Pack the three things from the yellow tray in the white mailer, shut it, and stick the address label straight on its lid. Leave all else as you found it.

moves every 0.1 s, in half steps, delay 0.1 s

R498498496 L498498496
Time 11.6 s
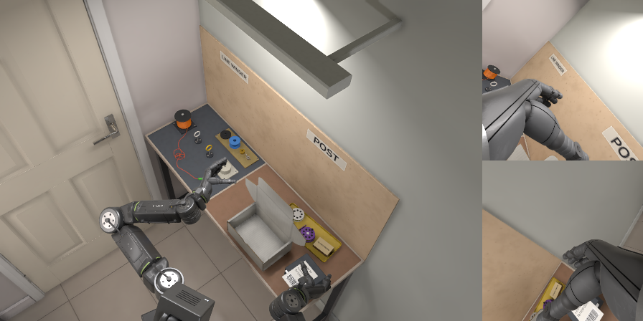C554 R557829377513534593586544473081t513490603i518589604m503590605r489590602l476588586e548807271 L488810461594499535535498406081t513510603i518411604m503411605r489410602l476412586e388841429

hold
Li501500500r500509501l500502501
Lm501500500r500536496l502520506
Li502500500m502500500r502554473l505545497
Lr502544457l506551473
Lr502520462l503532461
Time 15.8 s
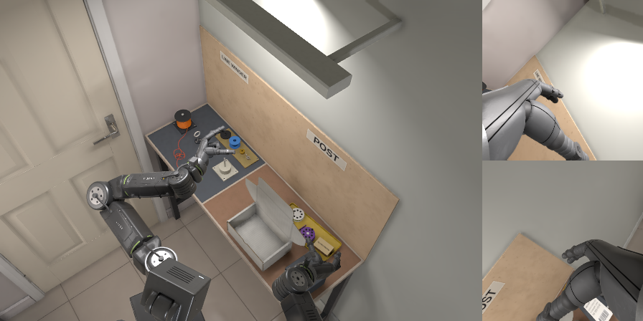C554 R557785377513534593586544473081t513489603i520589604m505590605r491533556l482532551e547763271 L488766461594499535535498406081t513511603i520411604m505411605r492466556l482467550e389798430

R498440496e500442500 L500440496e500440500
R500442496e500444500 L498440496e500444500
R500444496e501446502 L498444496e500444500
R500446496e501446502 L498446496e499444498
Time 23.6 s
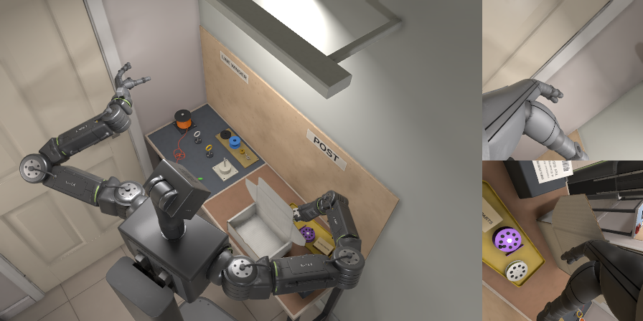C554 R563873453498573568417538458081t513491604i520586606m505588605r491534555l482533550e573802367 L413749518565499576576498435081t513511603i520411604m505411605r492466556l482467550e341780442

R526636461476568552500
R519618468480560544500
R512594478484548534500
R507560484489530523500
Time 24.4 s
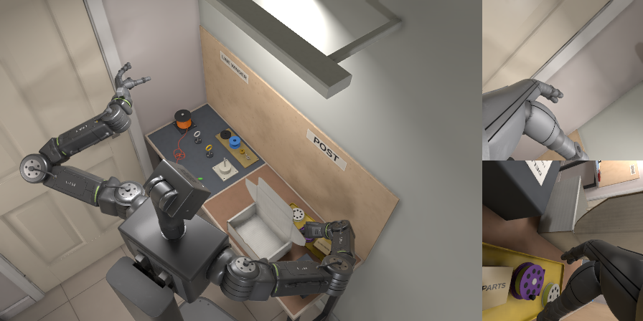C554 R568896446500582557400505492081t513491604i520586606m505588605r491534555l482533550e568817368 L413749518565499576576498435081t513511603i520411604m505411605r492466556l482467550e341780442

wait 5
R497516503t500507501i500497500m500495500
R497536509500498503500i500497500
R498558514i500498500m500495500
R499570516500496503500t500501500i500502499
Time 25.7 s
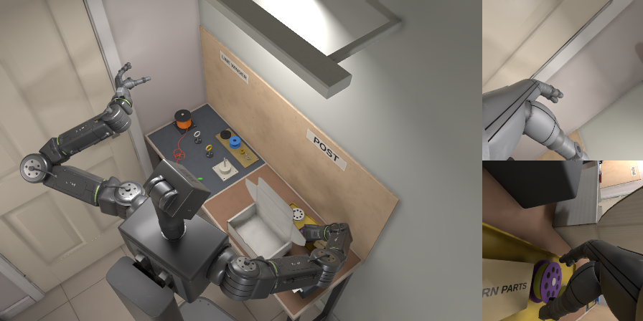C554 R567909450497582557401503490071t513497605i520580607m505581605r491534555l482533550e560827380 L413749519565499576576498435081t513511603i520411604m505411605r492466556l482467550e341780442

R500506497i500502499
Rt500501499i501500499m500498500
Rt500503500i501498499m500495500
Rt500504500
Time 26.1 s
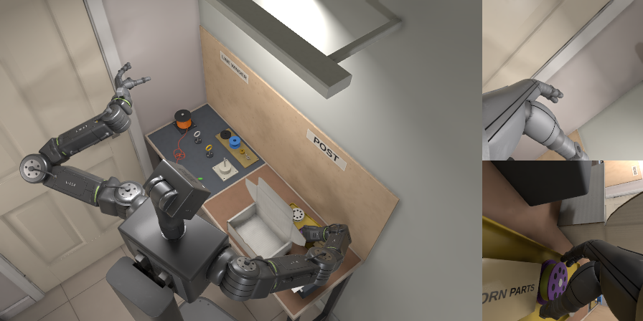C554 R567911450497582558401503490069t513499605i519581606m505580605r491534555l482533550e559828381 L413748518565499576576498435081t513511603i520411604m505411605r492466556l482467550e341780442

Rt500505500i501497500m500495500
Ri501496500m500495500
Rt500501500i500495500m500495500
Rt500498500m501500500
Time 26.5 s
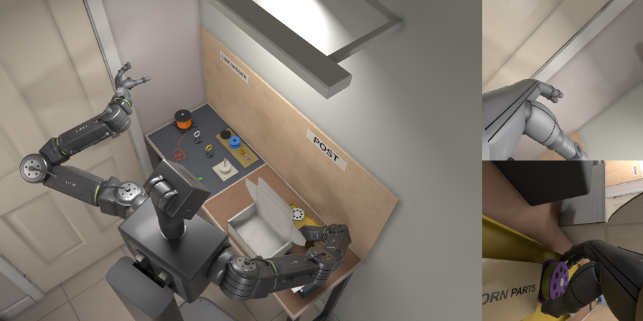C554 R567911450497582557401503490059t513504605i520576606m505574605r491534555l482533550e559828381 L413749518565499576576498435081t513511603i520411604m505411605r492466556l482467550e341780442

Ri500496500m500501500
Ri500495500m500501500
hold
Rt500503500i500499500m500499500
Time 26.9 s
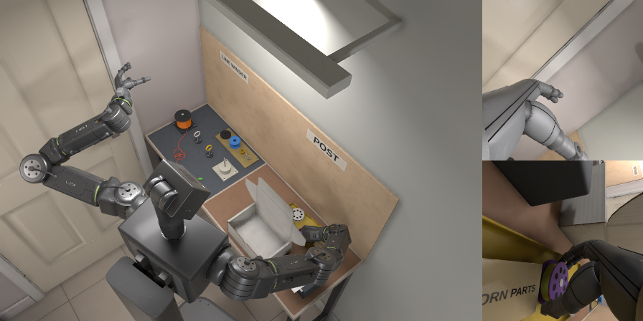C554 R567911450497582557401503490059t513502605i520572605m505574605r491534555l482533550e559828381 L413749518565499576576498435081t513511603i520411604m505411605r492466556l482467550e341780442

Rt500511500i500497500m500495499r500500499l500500499
Rt501518500i500494500m500492499r500500497l501500498
Rt501519500i499491500m500492499
Rt501519499i499489499m500490499l501500498
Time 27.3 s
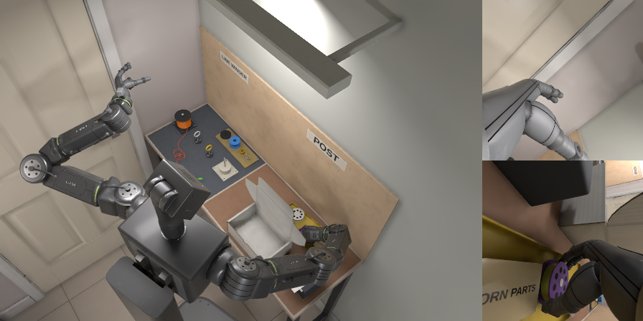C554 R567911450497582557401503490055t513505605i520572605m505573605r491534553l482533548e559828381 L413749518565499576576498435081t513511603i520411604m505411605r492466556l482467550e341780442

Rr500500498l500500498
Rr500500498
Rr500500498l500500498
hold
Rr500500498l500501498
hold
R500494497
R500474492500502500500r500501498l500501499
R504452482501504501500
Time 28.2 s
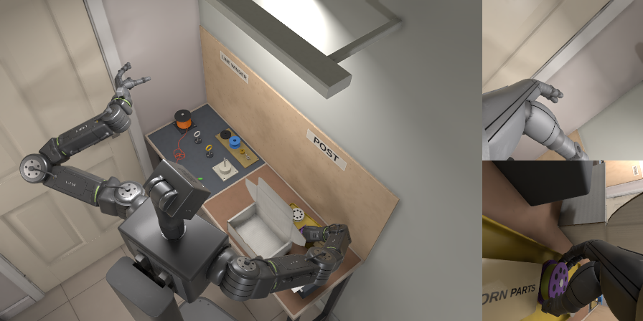C554 R567911450497582557401503491055t513504605i520571605m505572605r492534549l482534544e560827380 L413749518565499576576498435081t513511603i520411604m505411605r492466556l482467550e341780442

R513436460503516503500
R524430434504528504500
R530430410506540506500
R533434396507546507500r500501499l500500499
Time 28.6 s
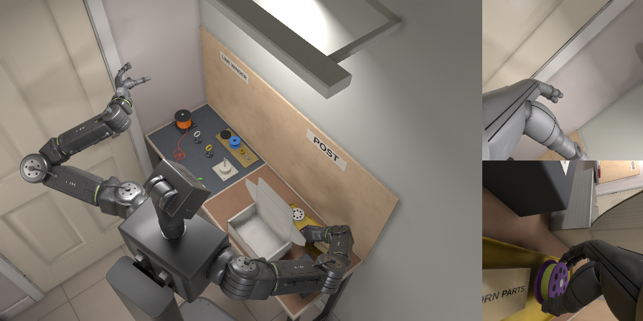C554 R569903445501581558400503497055t513504605i520571605m505572605r492535547l482535543e566822369 L413749519565499576576498435081t513511603i520411604m505411605r492466556l482467550e341780442

R527440388507550507500
R518446385506550506500
R503452387504550504500
R485458391502550504500
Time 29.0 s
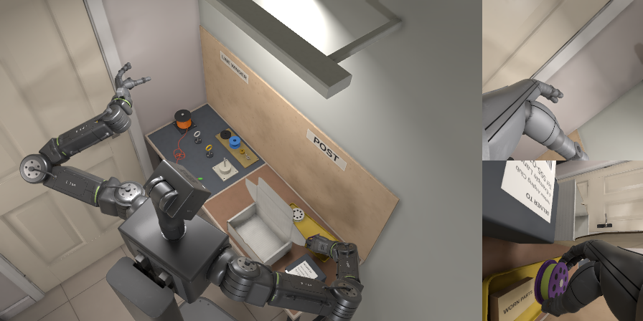C554 R574894429514580559403500523055t513504605i520571605m505572605r492536547l481535542e570813345 L413748518565499576576498435081t513511603i520411604m505411605r492466556l482467550e341780442

R458468402500550503500
R434476418499550504500
R408482443499550504500
R388486470499550504500
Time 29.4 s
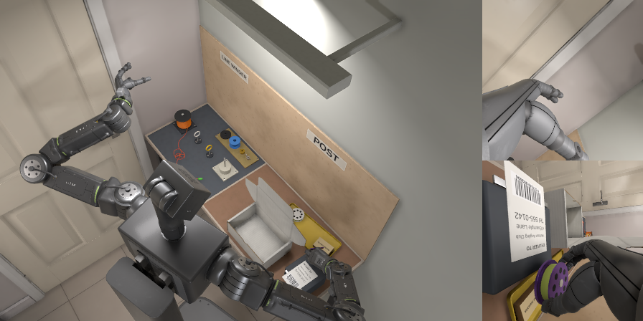C554 R569888412530580553414498552055t513504605i520571605m505572605r492536547l481535542e567802323 L413748518565499576576498435081t513511603i520411604m505411605r492466556l482467550e341780443

R374486499499550504500
R366486524499550504500
R368482551499550504500
R373484570499550504500
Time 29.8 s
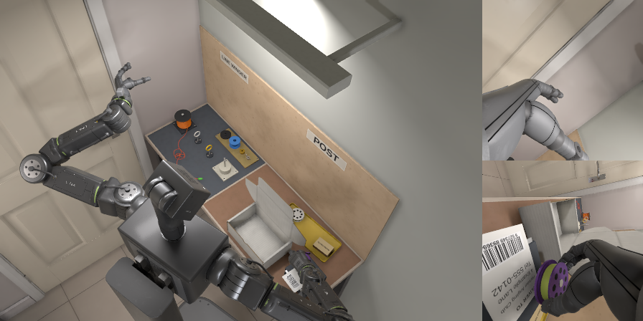C554 R553886411540581544429497570055t513504605i520571605m505572605r492536547l481535542e566803321 L413748518565499576576498435081t513511603i520411604m505411605r492466556l482467550e341780443

R385490586497550503500
R396502594496550502500
R412520596494550500500
R426540590493550499500
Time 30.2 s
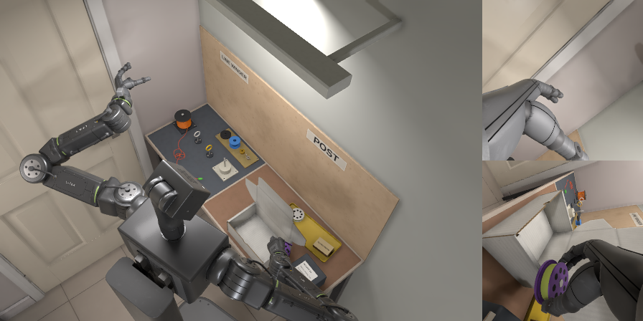C554 R533886425549582529454497589055t513504605i520571605m505572605r492536547l481535542e565824340 L413748518565499576576498435081t513511603i520411604m505411605r492466556l482467550e341780443

R447564576494550497500
R465582563493550496500
R488596544493542496500
R506600528494534497500
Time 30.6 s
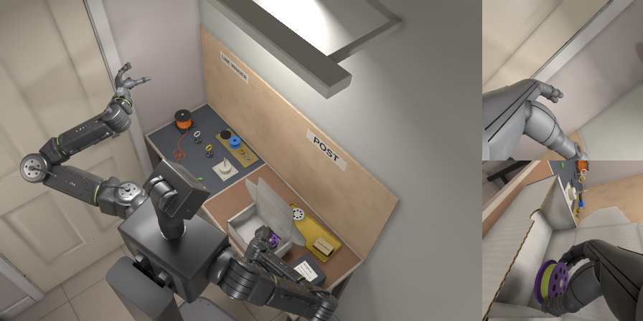C554 R525895436555583511479501598055t513504605i520571605m505572605r492536547l481535542e554841356 L413749519565499576576498435081t513511603i520411604m505411605r492466556l482467550e341780443

R519590515
R523570505499512499500t500514499i499493500m500494499
R518544498t500505500i500498500m500498500
R510520498t500499500i500501500m500501500e500500506
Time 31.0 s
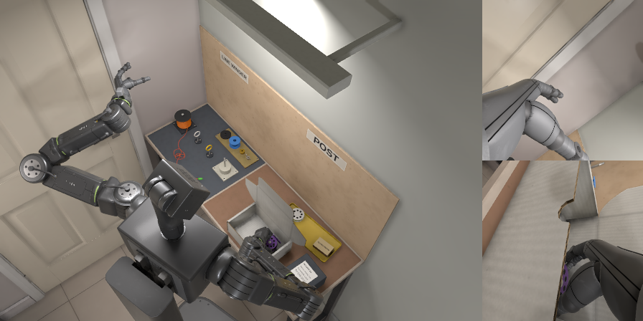C554 R527909439557582503490504599055t513504605i520571605m505572605r492536547l481535542e548846359 L413749519565499576576498435081t513511603i520411604m505411605r492466556l482467550e341780443

R506502497t500499500i500501500m500501500
R503494497t500498500i500502500m500502500
Rt500498500i500502500m500502500
Rt500495500i500507500m500507500r500499501l500500501
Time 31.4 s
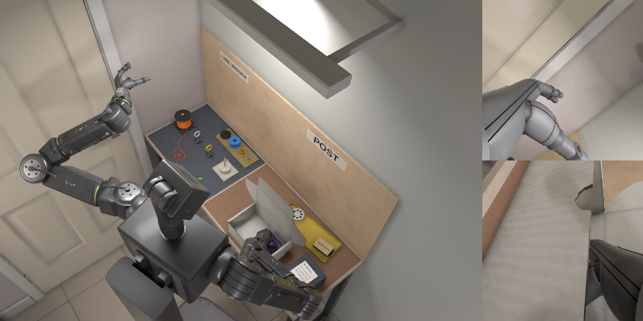C554 R528910439557582502491504600059t513502605i520573605m505573605r492536547l481535542e549846359 L413749518565499576576498435081t513511603i520411604m505411605r492466556l482467550e341780443

R501498499t500495500i500508500m500508500r500499503l501498502
R501498499t500497500m500506500r500499506l500499503
Rr500499505l501499505
hold
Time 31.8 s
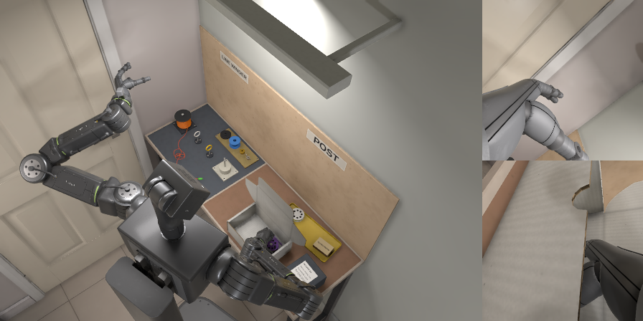C554 R528910439557582502491504600072t513497605i520581605m505581605r492534551l482534545e549846359 L413749519565499576576498435081t513511603i520411604m505411605r492466556l482467550e341780443

R500494497r500500502
R494474497r500500502
R489446495501500501500l500500501
R490414485503502511500r500500502l500500501
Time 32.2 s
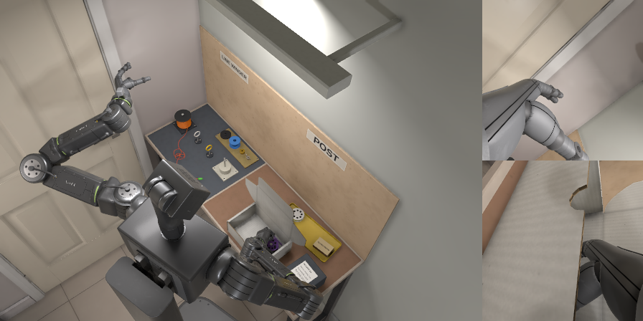C554 R527908439557582502491504600072t513497605i520581605m505582605r492534554l482533548e550845359 L413749519565499576576498435081t513511603i520411604m505411605r492466556l482467550e341780443

R498394470508506524500l500499502
R520392442511510538500t499501500l500500501e560432422
R542402413512514548500l500500501e568406388
R565426391513516551500e566380358
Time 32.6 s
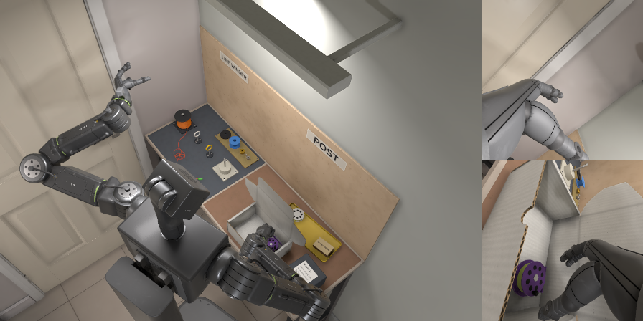C554 R527893434546589504494499600072t513497605i520581605m505582605r492534555l482533550e557837349 L413749519565499576576498435081t513511603i520411604m505411605r492466556l482467550e341780442

R579450379513516551500e551360347
R593474379513518551500
R606490386513522551500
R622500406514526552500
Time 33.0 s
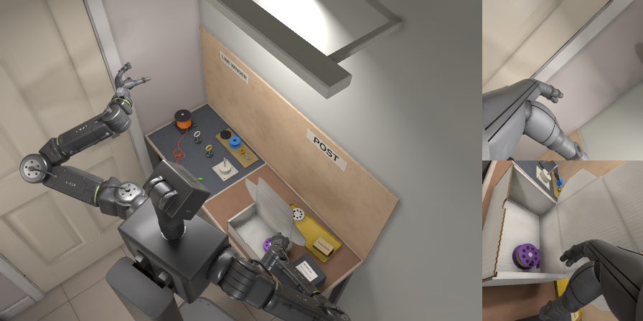C554 R539886417521597508504491600071t512498605i520581605m505582605r492534555l482533550e564815327 L413748518565499576576498435081t513511603i520411604m505411605r492466556l482467550e341780442

R634506434515528553500
R641510480520532552500
R639512522522534549500
R632516562524536545500
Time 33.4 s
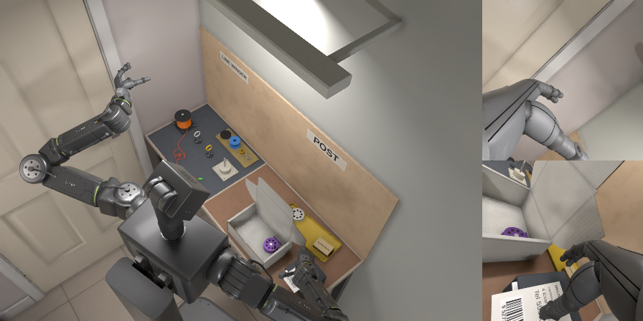C554 R555887408498599513520488597071t512498605i520581605m505582605r492534555l482533550e564804319 L413748518565499576576498435081t513511603i520411604m505411605r492466556l482467550e341780442

R620520589522538540500
R603530606518538539500
R590538611514534538500
R570540600508528532500
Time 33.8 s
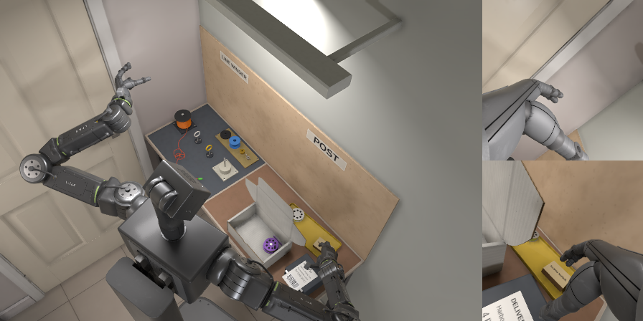C554 R574891419478594527542484589071t512498605i520581605m505582605r492534555l482533550e567808328 L414748518565499576576498435081t513511603i520411604m505411605r492466556l482467550e341780443

R556536581505522524500
R534524552502514516500
R516512526
hold
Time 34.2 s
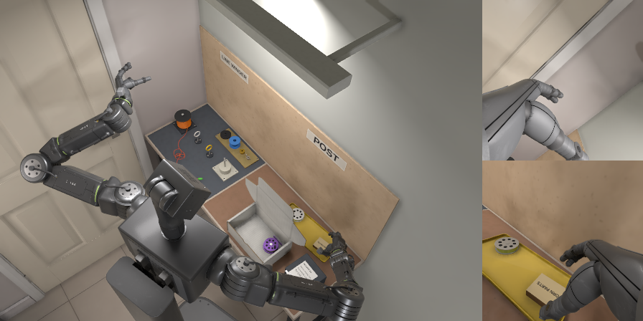C554 R583897433467588534556489582071t512498605i520581605m505582605r492534555l482533550e571810346 L414749519565499576576498435081t513511603i520411604m505411605r492466556l482467550e341780442

R501500501
hold
hold
hold
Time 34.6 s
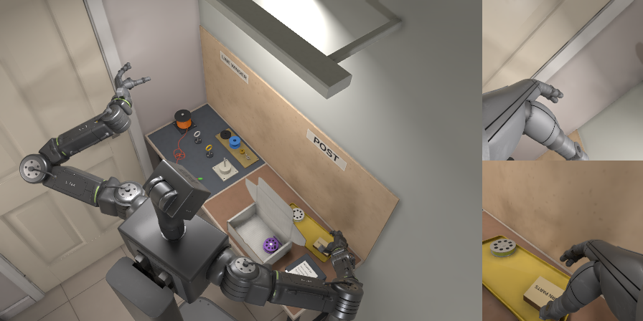C554 R584897434466587535557490582071t512498605i520581605m505582605r492534555l482533550e572810349 L413748518565499576576498435081t513511603i520411604m505411605r492466556l482467550e341780442

R496518502
R492538503t500502500i500497500m500498500
R490560504t500504500i500495500m500495500
R489570506
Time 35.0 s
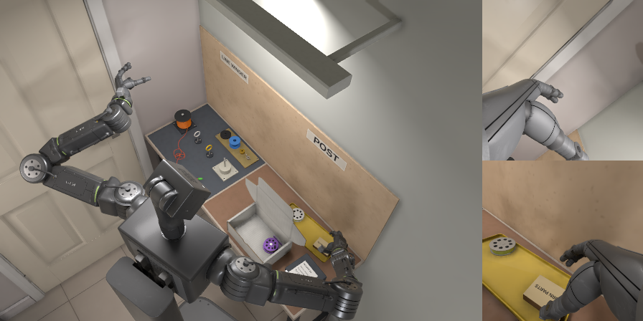C554 R584899435466588534557490582071t512498605i520581605m505581605r492534555l482533550e571812350 L413749518565499576576498435081t513511603i520411604m505411605r492466556l482467550e341780442

R490568504t500504500i500496500m500495500e478558523
R492554503t500501500i500499500m500499500e479548519
R496534499t500505500i500497500m500497500r500500499l500500499
Rt500501500i500499500m500499500r499500500l500499500
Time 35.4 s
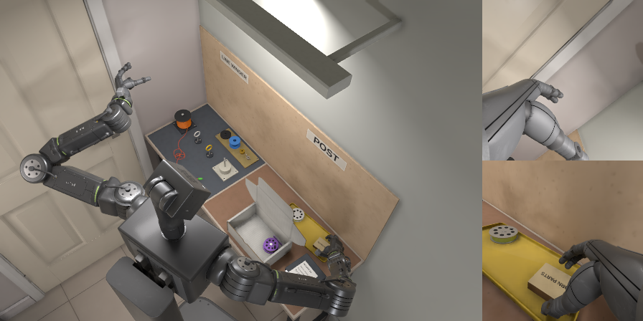C554 R583910436466588534557490582061t512502605i520575605m505576605r492534555l482533550e568820354 L413749518565499576576498435081t513511603i520411604m505411605r492466556l482467550e341780442

R500506497t500502500i500498500m500498500
Rt500506500i500496500m500496499r500500499l500500499
Rt500503500i500495500m500495500r501500500l501500500
Rt500503500i500495500m500495500
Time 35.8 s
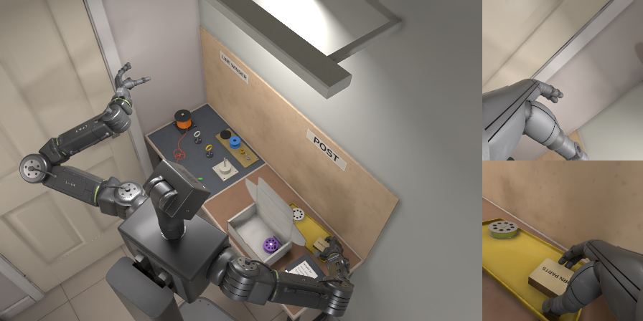C554 R583912436466588534557490582055t512506605i520573605m505573605r491534555l482533550e567822355 L413748518565499576576498435081t513511603i520411604m505411605r492466556l482467550e341779442

Rt500503500i500495500m500495500r500500501
Ri500495500m500495500
Rt500498500i499500500m500495500
Ri500501500m500495500
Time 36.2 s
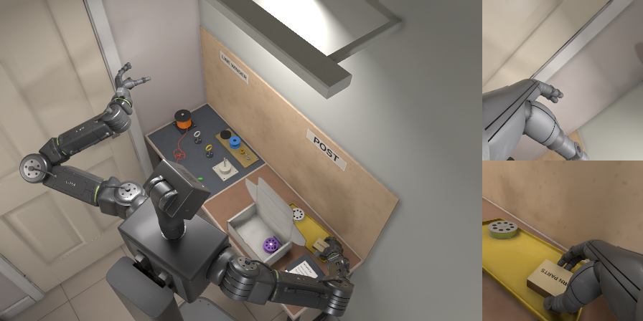C554 R583912436466588534557490582047t512508605i520568605m505567605r492534556l483533550e567822355 L413749518565499576576498435081t513511603i520411604m505411605r492466556l482467550e341779442

Rt500502500i500499500m500500499
Rt500510500i500496500m500499500r500500499l500500499
Rt501515498i499494499m500498499r500500497l500500498
Ri499494499m500495499
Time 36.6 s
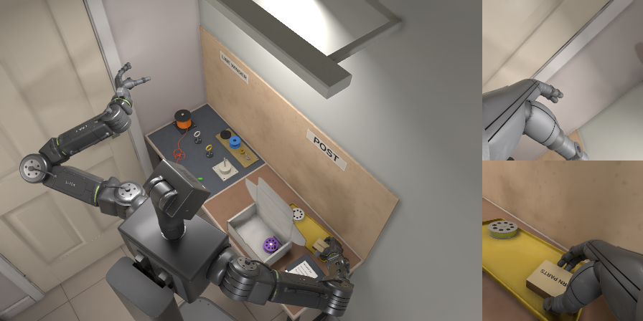C554 R583912436466588534557490582046t513508605i520568605m505566605r492534555l483533550e567822355 L413748518565499576576498435081t513511603i520411604m505411605r492466556l482467550e341779442

Ri499492499m500493498l501500498
Rm500492499r500500498l501500498
Rm500493499r500500498
Rt500512499r500500498l500500498
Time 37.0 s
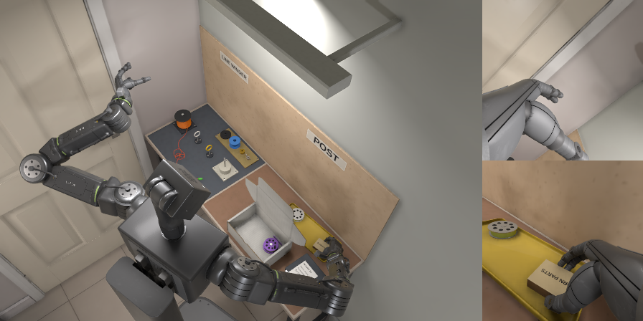C554 R583912436466588534557490582044t513510604i520567605m505565605r492534553l483533547e567822355 L413749518565499576576498435081t513511603i520411604m505411605r492466556l482467550e341779442

hold
Rr500500498l500500498
R499494499
R500474494
